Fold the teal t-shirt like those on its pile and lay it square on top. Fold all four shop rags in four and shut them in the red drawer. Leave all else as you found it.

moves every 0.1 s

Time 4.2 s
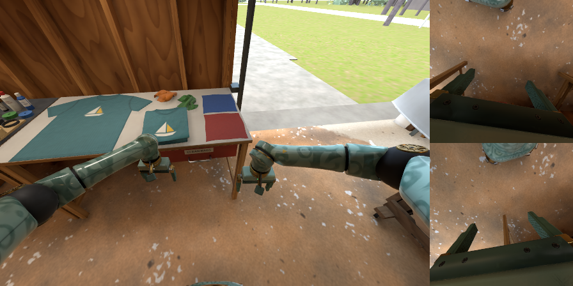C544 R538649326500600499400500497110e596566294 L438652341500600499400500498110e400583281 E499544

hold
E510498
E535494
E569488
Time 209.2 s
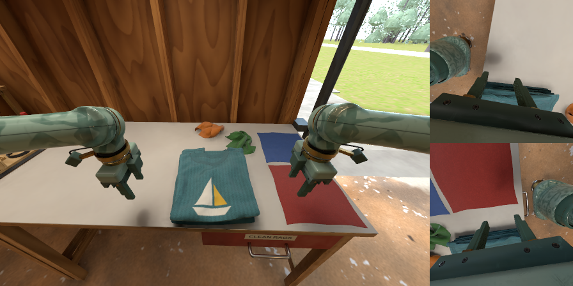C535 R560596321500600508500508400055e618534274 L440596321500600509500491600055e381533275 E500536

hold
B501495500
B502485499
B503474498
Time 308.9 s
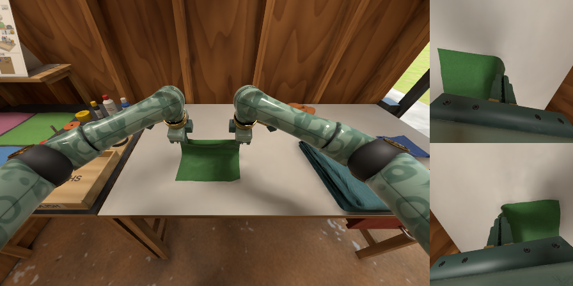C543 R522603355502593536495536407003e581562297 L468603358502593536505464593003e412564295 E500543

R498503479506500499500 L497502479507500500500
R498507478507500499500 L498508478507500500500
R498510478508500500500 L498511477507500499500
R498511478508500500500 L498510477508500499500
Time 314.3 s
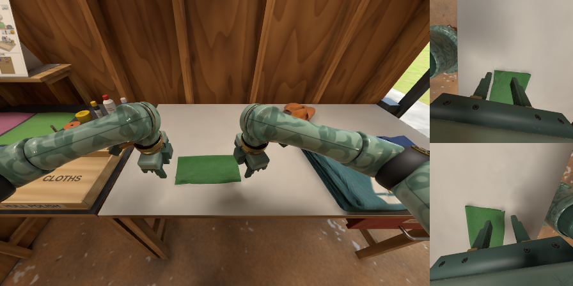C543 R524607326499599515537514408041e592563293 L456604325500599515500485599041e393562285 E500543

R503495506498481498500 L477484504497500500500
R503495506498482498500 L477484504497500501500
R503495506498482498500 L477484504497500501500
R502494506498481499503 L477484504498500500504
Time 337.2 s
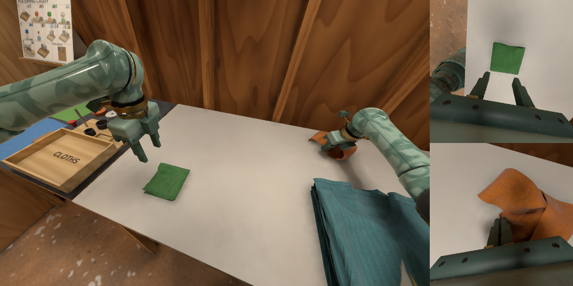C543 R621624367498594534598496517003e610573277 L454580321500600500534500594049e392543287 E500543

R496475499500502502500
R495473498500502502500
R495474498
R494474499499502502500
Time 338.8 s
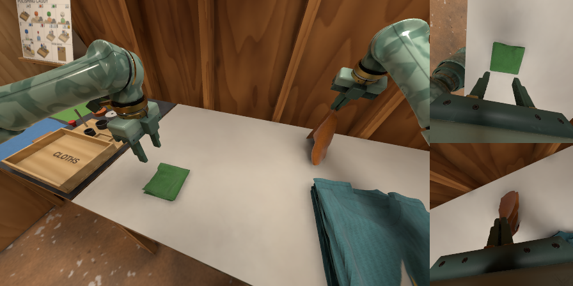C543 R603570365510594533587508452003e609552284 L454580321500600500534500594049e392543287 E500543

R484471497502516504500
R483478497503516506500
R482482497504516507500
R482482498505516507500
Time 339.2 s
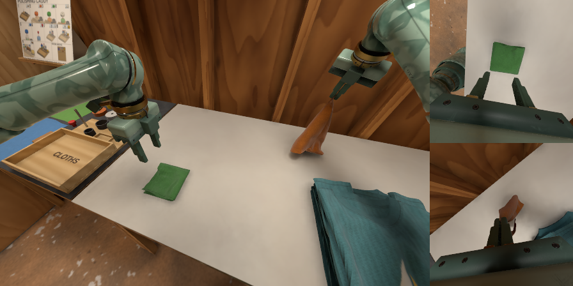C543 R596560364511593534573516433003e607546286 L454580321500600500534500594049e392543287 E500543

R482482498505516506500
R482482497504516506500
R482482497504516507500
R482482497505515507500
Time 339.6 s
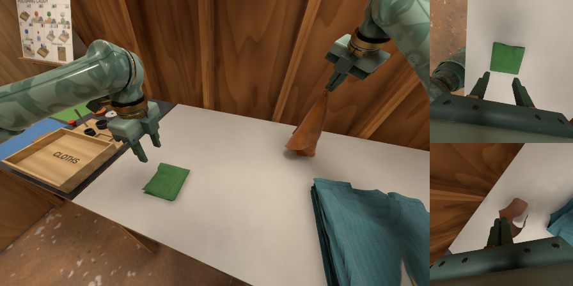C543 R588553364512592538554526420003e606541287 L454580321500600500534500594049e392543287 E500543

R482482497505515506500
R482482497504516506500
R482482497504516507500
R482482497505516507500
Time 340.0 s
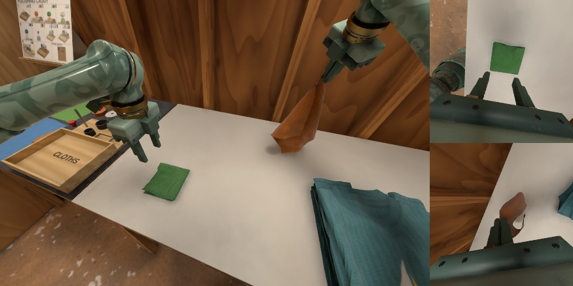C543 R581546363513590542532536412003e605536288 L454580321500600500534500594049e392543287 E500543

R482482497505516506500
R482482497505515506500
R482482498505515506500
R482482497504516507500
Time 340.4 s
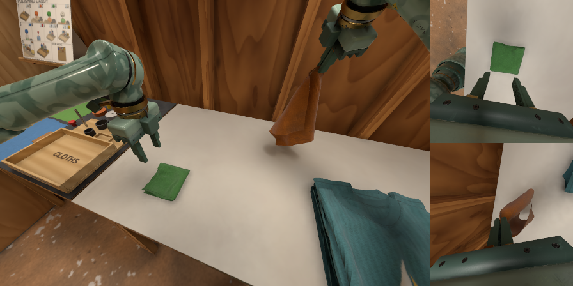C543 R573539362515588545509544411003e602530289 L454580321500600500534500594049e392543287 E500543

R482482497504516507500
R484483497504515506500
R490489498503509503500
hold
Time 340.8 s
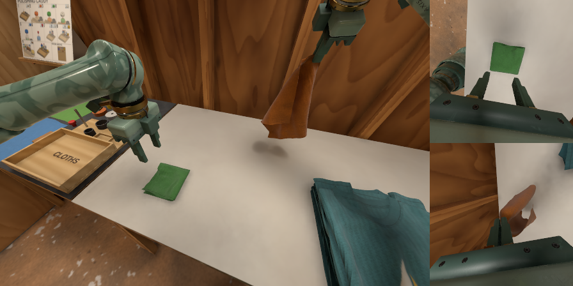C543 R567532361517587547488549414003e598523290 L454580321500600500534500594049e392543287 E500543

hold
R500500499500500501500
R500499499
hold
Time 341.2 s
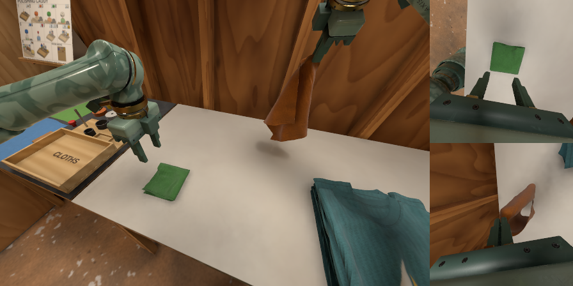C543 R567532361517587547487549414003e598523289 L454580321500600500534500594049e392543287 E500543

hold
hold
hold
hold
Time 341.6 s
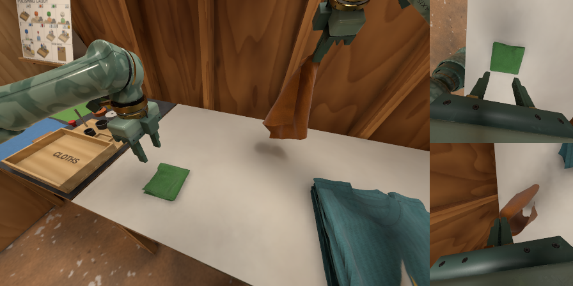C543 R567532361517587547487549414003e598523289 L454580321500600500534500594049e392543287 E500543

hold
hold
hold
hold
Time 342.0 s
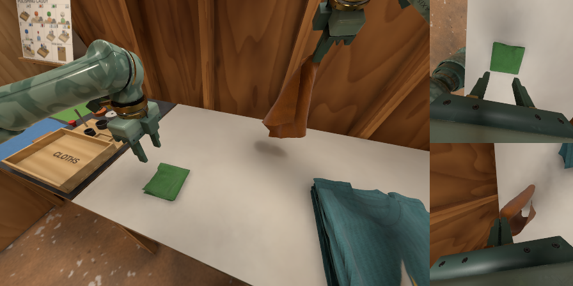C543 R567532361517587547487549414003e598523289 L454580321500600500534500594049e392543287 E500543

hold
hold
hold
hold
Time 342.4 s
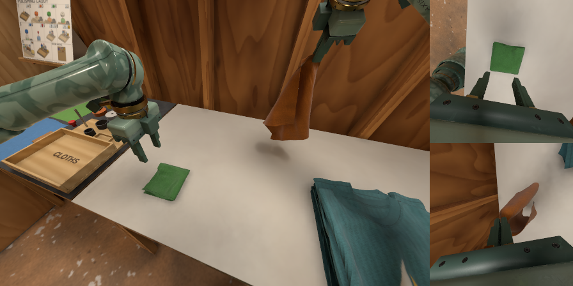C543 R567532361517587547487549414003e598523289 L454580321500600500534500594049e392543287 E500543

hold
hold
hold
hold
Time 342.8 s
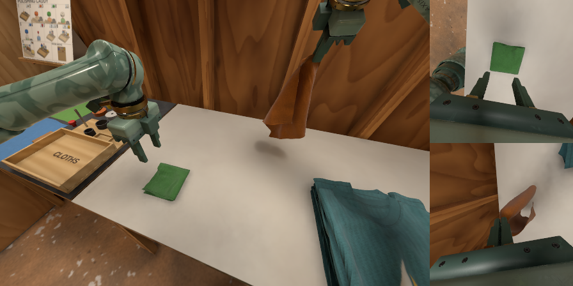C543 R567532361517587547487549414003e598523289 L454580321500600500534500594049e392543287 E500543

hold
hold
hold
hold
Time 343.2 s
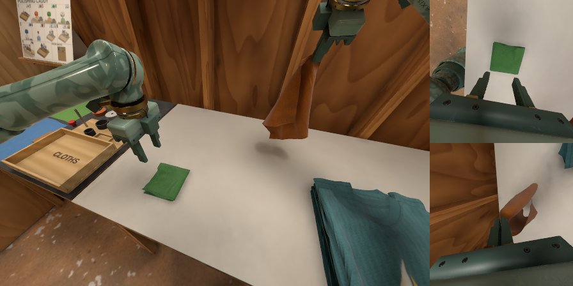C543 R567532361517587547487549414003e598523289 L454580321500600500534500594049e392543287 E500543

hold
hold
hold
hold
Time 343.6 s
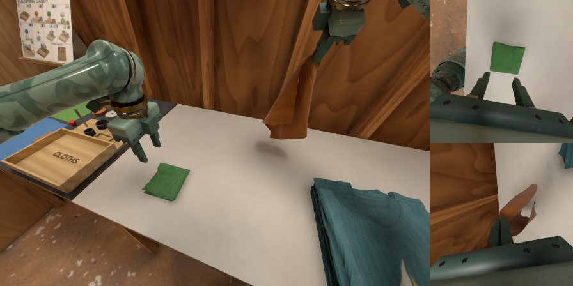C543 R567532361517587547487549414003e598523289 L454580321500600500534500594049e392543287 E500543

hold
hold
hold
hold
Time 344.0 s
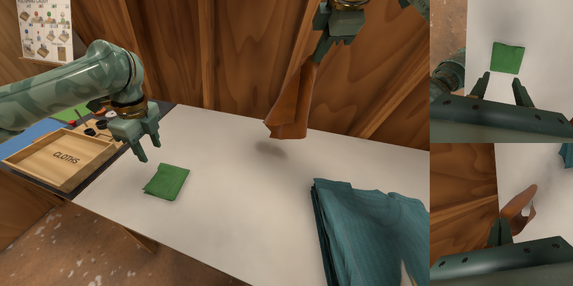C543 R567532361517587547487549414003e598523289 L454580321500600500534500594049e392543287 E500543

hold
hold
hold
hold
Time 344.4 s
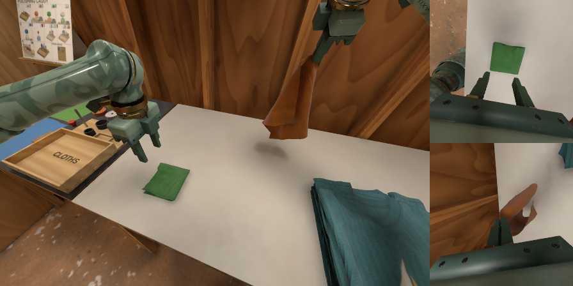C543 R567532361517587547487549414003e598523289 L454580321500600500534500594049e392543287 E500543

hold
hold
hold
hold
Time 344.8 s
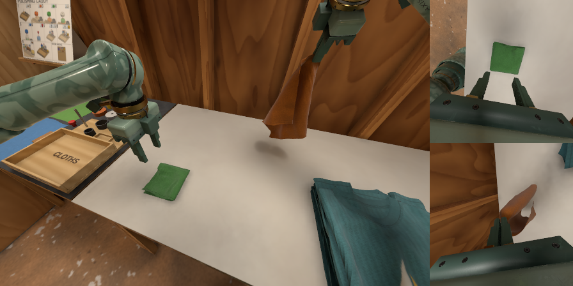C543 R567532361517587547487549414003e598523289 L454580321500600500534500594049e392543287 E500543

hold
hold
hold
hold
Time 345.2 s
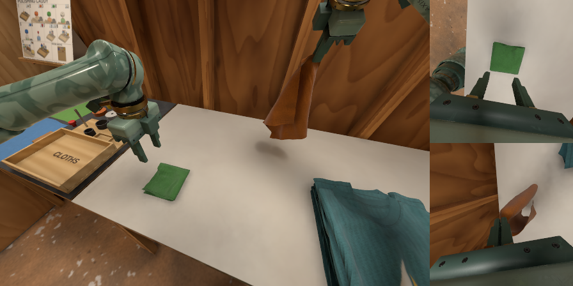C543 R567532361517587547487549414003e598523289 L454580321500600500534500594049e392543287 E500543

hold
hold
hold
hold
hold
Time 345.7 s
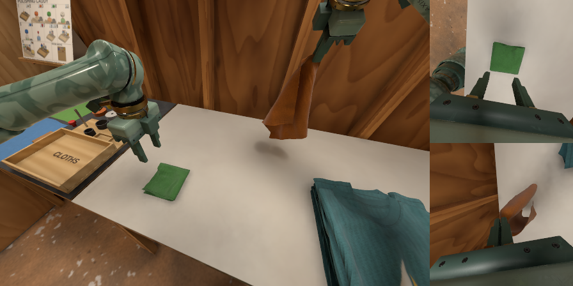C543 R567532361517587547487549414003e598523289 L454580321500600500534500594049e392543287 E500543

hold
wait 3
R496499499500503500500 L508498501502495496500
R492498499500505500500 L517496502505491492497
R490498499501506499500 L520496502506489490500
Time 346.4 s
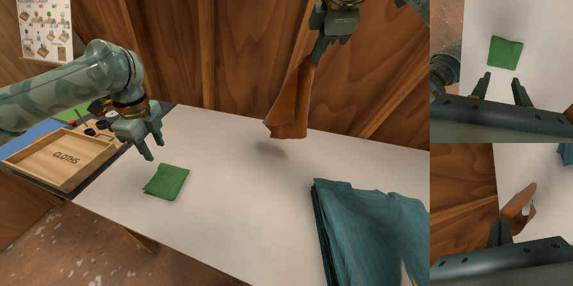C543 R565532361519587546484549414003e597522290 L458580321507600505526494596046e392544287 E500543

R491498499501505500500 L520496502506489490500
R492498499500505500500 L520495503506488490500
R492498499500505500500 L521495503506489490500
R491498498500506500500 L520495503506489490500
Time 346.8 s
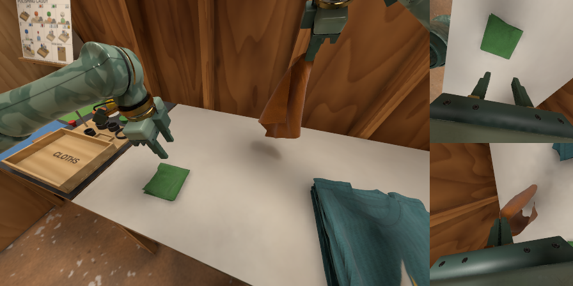C543 R562532361523586545477549416003e593519291 L466578323519597515508483598046e393546288 E500543

R490498498500506500500 L520495502506489490497
R490497499500505500500 L520495503506488490500
R491498499500505500500 L520495503505489490500
R491499499500505500500 L520495503505489490500
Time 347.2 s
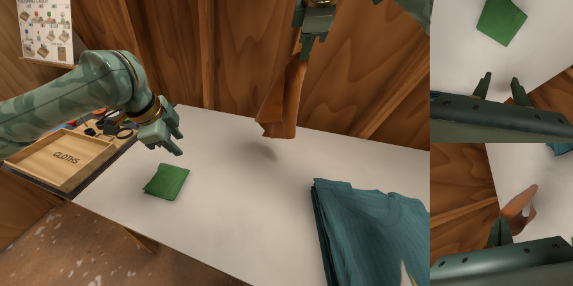C543 R558531361526587543472549418003e589516291 L474576324527593525491476597043e394549289 E500543

R492498499500505500500 L519494503506489490500
R491497498500505500500 L519494503506489490500
R491498498500506500500 L519495503506489490497
R491498499500506500500 L519495503506489490500e508510504
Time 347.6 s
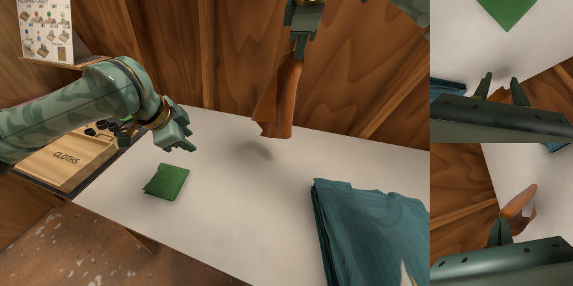C543 R554530360530587540465549421003e585513292 L483574326535585539470471591040e396551290 E500543

R491498499500505501500 L519494503506488490500
R491498498500505501500 L519494502506488490500
R491498498501505500500 L519494502506489490500
R491498499500505500500 L518494503505489490500
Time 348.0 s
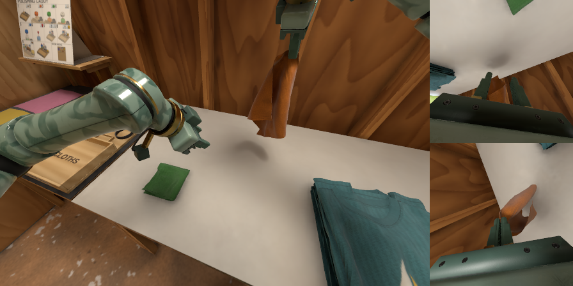C543 R550530360532586539459550424003e581511292 L491572328539576553451469581040e401554292 E500543

R490498499500505500500 L517494503505489490497
R491498499500506500500 L518494503506489490500
R491498498500506500500 L518494503506489490500
R491497498500505500500 L518494503506489490500
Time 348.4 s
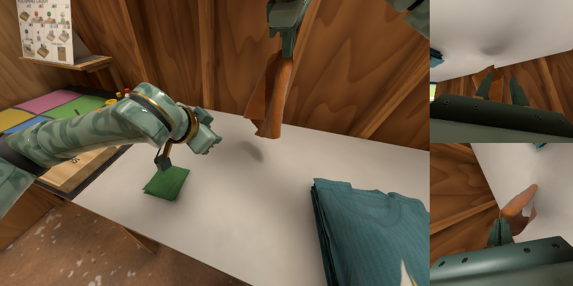C543 R546529360535587535452549427003e575508293 L498570329539566565434471569037e407556295 E500543

R491498499500505500500 L517494502506489491500
R491498499500505500500 L517494502506488491500
R491498499501506500500 L517494502505488490497
R491498498501505500500 L518494503506489490500
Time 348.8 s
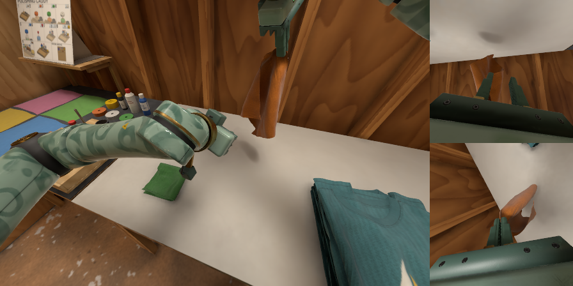C543 R543529360538586533447550431003e569506293 L505568331535555576420476555034e416559298 E500543

R491498498500505500500 L517494503506489490500
R491498498500505500500 L517494502506489490500
R491498499500506500500 L516494502505489490500
R491498499500506500500 L516494502505488491500
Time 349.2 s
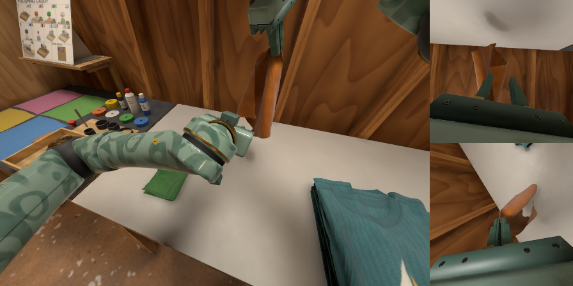C543 R539528359540587530442549435003e563505292 L512565332529544585409484539034e427562300 E500543

R490498498500505500500 L516495503506488491497
R491498498500505500500 L516495502506488490500
R491498498500505501500 L516494502506489490500
R491498499501505500500 L516494502506489490500
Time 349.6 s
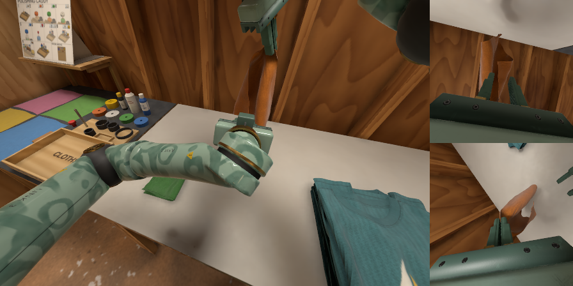C543 R535528359542587527437549440003e556504292 L519563334519532593403494522031e440567299 E500543

R491498499501505500500 L515494502505489491500e529507495
R494499499 L509496500503493495500
L503498499
L500500499501500500500
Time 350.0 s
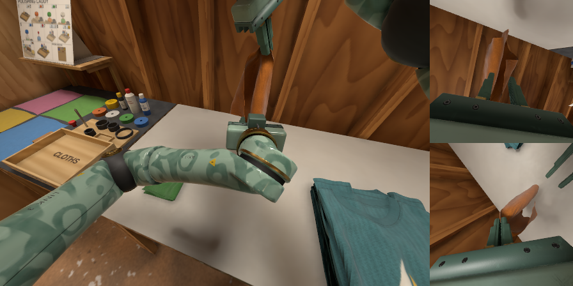C543 R533527359543586526435550442003e552504292 L522562334513528595401500513031e449570298 E500543

hold
hold
hold
hold
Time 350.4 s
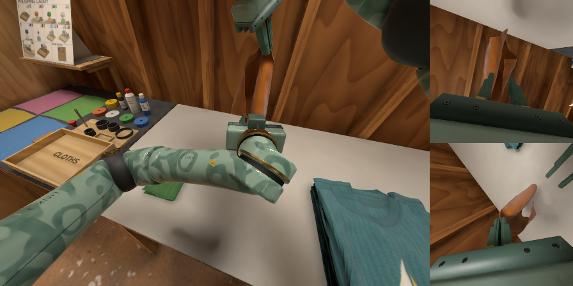C543 R533528359543587526435549442003e552504292 L522562334513527595401500514031e448570298 E500543

hold
hold
hold
hold
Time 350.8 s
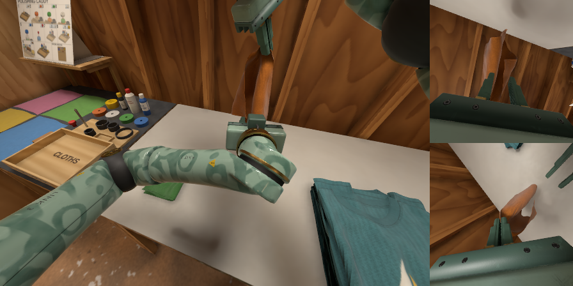C543 R533528359543587526435549442003e552504292 L522562334513527595401500514031e448570298 E500543

R500499499
hold
R500499499500501500500
hold
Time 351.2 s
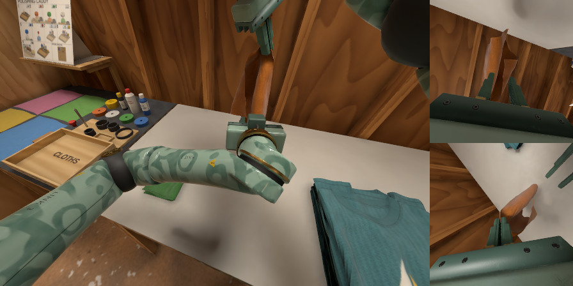C543 R533527359543587525435549443003e552504292 L522562334513527595401500514031e448570298 E500543

hold
hold
hold
hold
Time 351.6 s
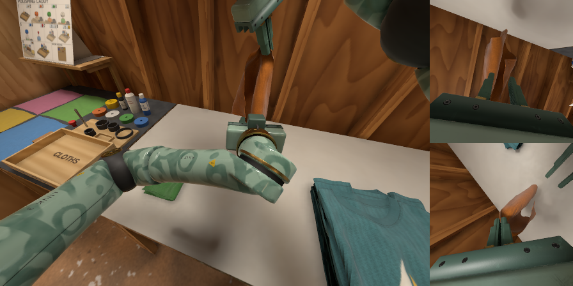C543 R533527359543587525435549443003e552504292 L522562334513527595401500514031e448570298 E500543

hold
hold
hold
hold
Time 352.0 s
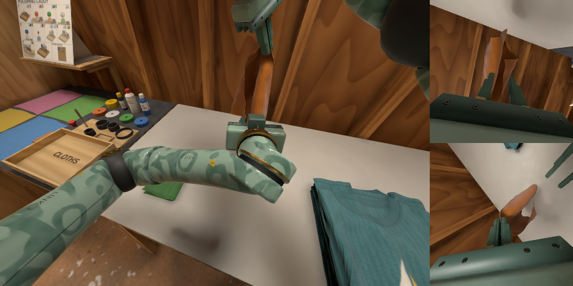C543 R533527359543587525435549443003e552504292 L522562334513527595401500514031e448570298 E500543

hold
hold
hold
hold
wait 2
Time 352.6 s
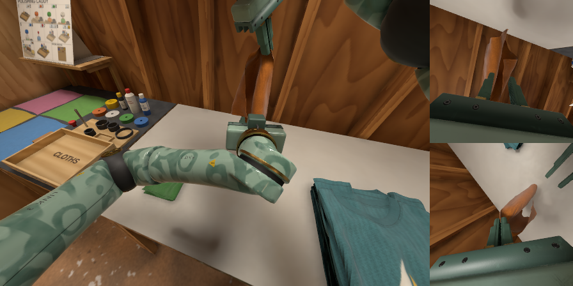C543 R533527359543587525435549443003e552504292 L522562334513527595401500514031e448570298 E500543

hold
hold
hold
hold
hold
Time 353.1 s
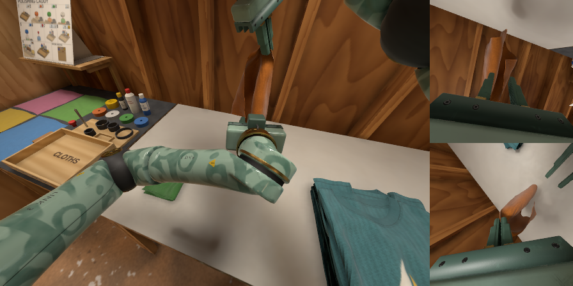C543 R533527359543587525435549443003e552504292 L522562334513527595401500514031e448570298 E500543

L498503509500500500503
L496506519500500500506
L495507525
L495507525500501500504e486486506
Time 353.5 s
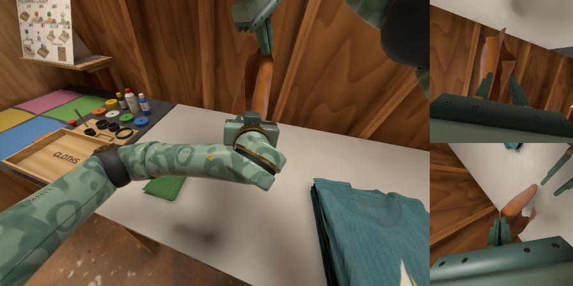C543 R533527359543587525435549443003e552504292 L521565341513527595401500513037e445567299 E500543

L496508524e487487505
L495507523e489490503
L498506520e494492502
L501505516e498494502
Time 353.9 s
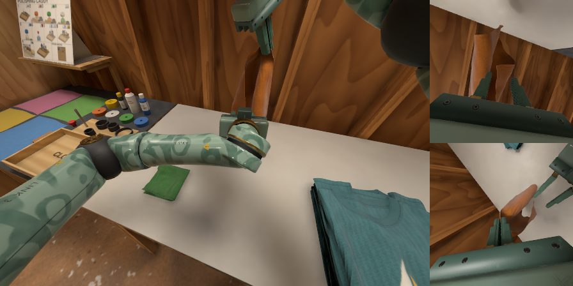C543 R533527359543587525435549443003e552504292 L519567350513527595401500514041e440562300 E500543

L503505514e501495501
L503504514
L502503515
L502504515
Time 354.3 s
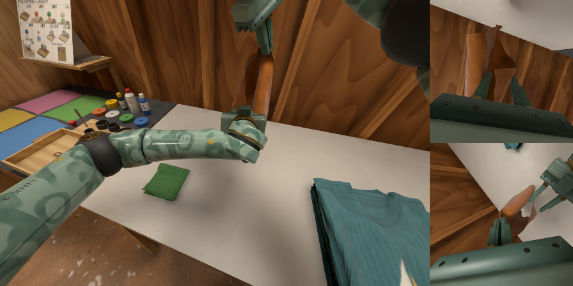C543 R533527359543587525435549443003e552504292 L520570357513527595401500514041e441561301 E500543

L502504515
L502504513
L501502508
hold
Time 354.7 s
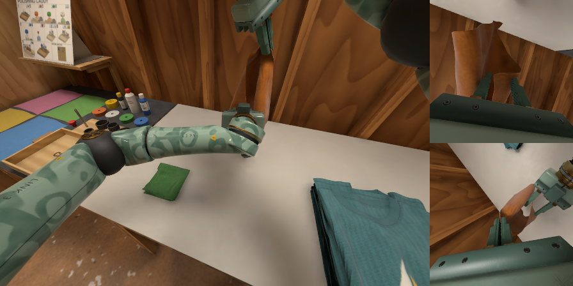C543 R533527359543587525435549443003e552504292 L521571362513527595401500514041e442560301 E500543

hold
L500499499
hold
hold
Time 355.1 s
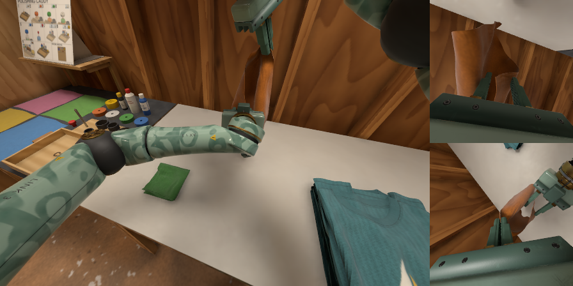C543 R533527359543587525435549443003e552504292 L521571363513527595401500514041e442560301 E500543

hold
hold
hold
hold
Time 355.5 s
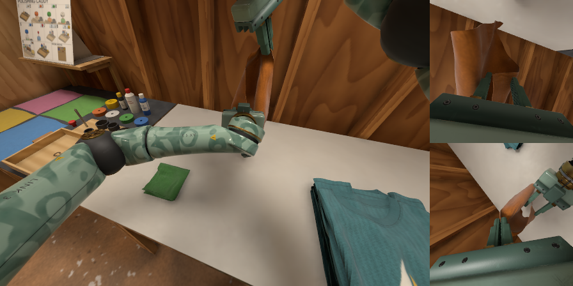C543 R533527359543587525435549443003e552504292 L521571363513527595401500514041e442560301 E500543

hold
hold
hold
hold
